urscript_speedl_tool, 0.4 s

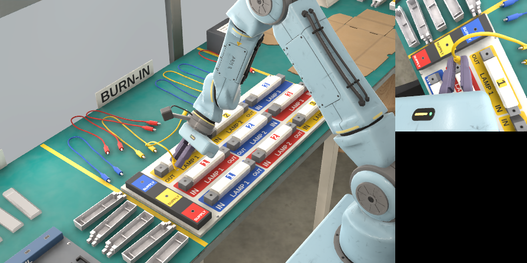R -82 860 1017, -58 71 -40, -56 1 83, 10. Base. Camera 1750, -2 61 79, 100 4 0

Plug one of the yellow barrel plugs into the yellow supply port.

speedl(in_tool([0.012, -0.073, 0.063, 0.18, 0.50, -0.14]), a=5)
rq_move(255)
set_base([0.000, 0.000, 0.000])
